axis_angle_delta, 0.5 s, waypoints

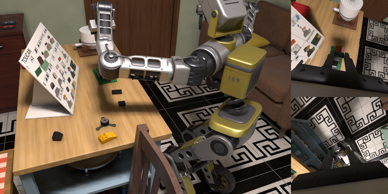R 270 -300 1026, 0 0 -100, -76 -65 0, 42. L 573 192 1029, 50 -28 -82, -49 -87 0, 31. Base. Camera -323 980 1509, 50 -65 -57, -78 -62 2

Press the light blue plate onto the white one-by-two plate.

right position: 0.0 0.0 0.0
left position: -0.1 -0.1 -7.3; rotation: 0.00 0.00 -1.00 0.5; gripper: 1.9
base: 0.0 0.0 0.0
